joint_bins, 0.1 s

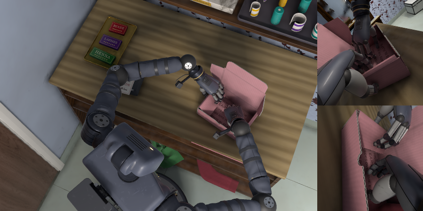R joints 67 32 -83 94 61 -47 -3, 572 -32 18, 19 -6 -98, 43 90 3, 39, tips 17 24 123, 21 75 125, 4 80 125, -12 81 121, -28 83 110. L joints 56 38 -59 83 100 -59 -52, 571 99 50, 4 -23 -97, -19 95 -23, 41, tips 15 -20 124, 21 -75 125, 4 -78 125, -12 -74 122, -28 -76 109. Torso joints 621. Base. Camera -53 -334 1749, 23 31 -92, 74 -67 -4

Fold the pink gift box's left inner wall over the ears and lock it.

128 128 128 128 128 128 128 173 128 127 128 128 129 128 128 128 128 128 128 128 128 128 128 130 128 125 128 124 126 131 91 128 127 128 128 128 128 128 129 128 128 128 128 128 129 128 128 128 128 128
